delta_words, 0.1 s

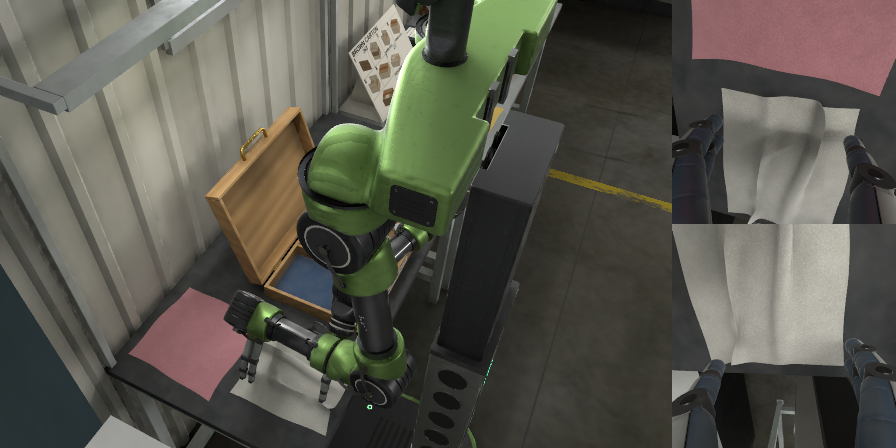R -4 1304 739, -6 99 -11, 40 13 91, 126, tips 0 -75 146, 12 74 147, -12 74 146. L -186 1306 793, -7 99 -13, 40 15 90, 126, tips 0 76 146, 12 -74 146, -12 -74 146. Base. Camera 1357, 0 73 69, 100 0 0

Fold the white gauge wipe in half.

R left 2 near 3 tipnear 2 tipleft 1 close 1t500501500i500500500m500500500 L right 1 down 1 away 1 tipnear 1t500500500i500500500m500500500 B500500500
